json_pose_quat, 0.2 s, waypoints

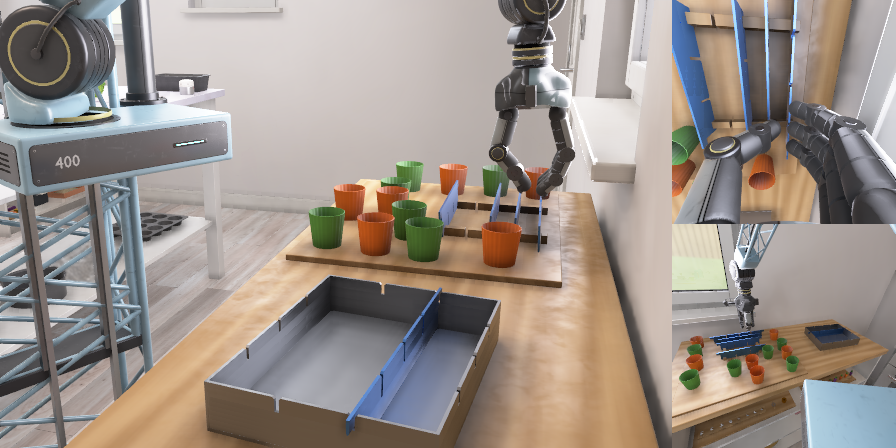R 588 513 106, 8 4 -100, 89 45 9, 8, tips 0 -16 176, 30 15 178, 0 15 178, -30 15 178. Camera 1111 -466 356, -67 68 -29, 71 70 0
{"arm": {"position": [0.588, 0.513, 0.106], "rotation": [0.025, 0.524, 0.850, 0.038], "gripper": 0.008, "thumb": [0.000, -0.016, 0.176], "index": [0.030, 0.015, 0.178], "middle": [0.000, 0.015, 0.178], "ring": [-0.030, 0.015, 0.178]}}

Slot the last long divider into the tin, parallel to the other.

{"arm": {"position": [0.575, 0.562, 0.105], "rotation": [0.025, 0.521, 0.852, 0.040], "thumb": [0.000, -0.017, 0.176], "index": [0.030, 0.014, 0.178]}}
